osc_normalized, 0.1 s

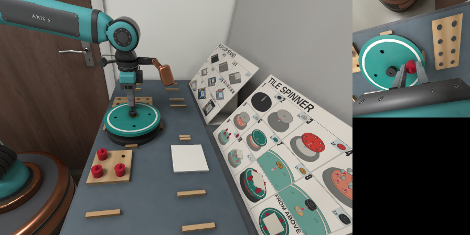R 646 -230 101, 0 0 -100, 34 94 0, 25. Base. Camera 526 -763 422, 41 69 -59, 88 -46 7

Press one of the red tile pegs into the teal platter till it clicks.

[0.000, 0.001, -0.035, 0.000, 0.000, 0.000, 1.00, 0.000, 0.000, 0.000]
